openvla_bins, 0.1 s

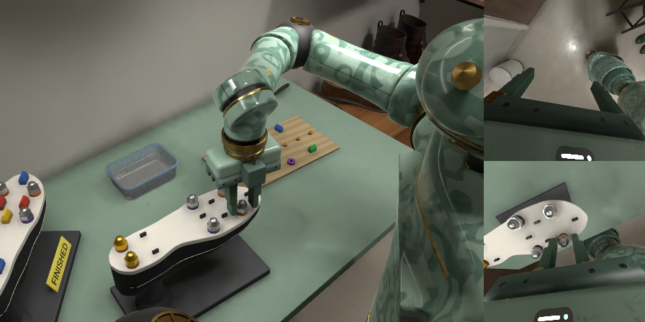R 1 72 834, -2 76 65, 89 -29 36, 30. L 32 452 224, -2 75 66, 23 -63 74, 110. Base. Camera 787, 2 -75 -66

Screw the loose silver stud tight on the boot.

128 128 128 129 95 101 69 128 128 128 128 128 128 255 128 128 128
